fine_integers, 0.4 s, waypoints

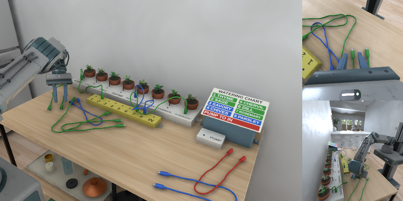R 566 252 40, -44 -41 -80, -68 73 0, 32. Base. Camera -76 -588 625, 75 42 -51, 51 -86 4
56563,25186,3974,9242,-23524,3055,3221,0,0,0

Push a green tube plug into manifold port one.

56099,24692,1515,9265,-23677,2952,3221,1,0,-1
